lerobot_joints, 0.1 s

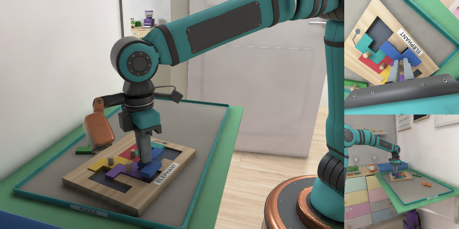R joints -26 13 94 1 76 -8, 695 318 65, -6 0 -100, -56 83 3, 12. Camera 579 888 416, 8 -91 -40, -100 -9 0
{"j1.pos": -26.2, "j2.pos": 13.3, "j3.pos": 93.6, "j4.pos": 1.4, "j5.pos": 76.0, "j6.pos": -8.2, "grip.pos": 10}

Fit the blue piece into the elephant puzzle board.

{"j1.pos": -26.2, "j2.pos": 13.3, "j3.pos": 93.8, "j4.pos": 1.5, "j5.pos": 75.8, "j6.pos": -8.1, "grip.pos": 0}
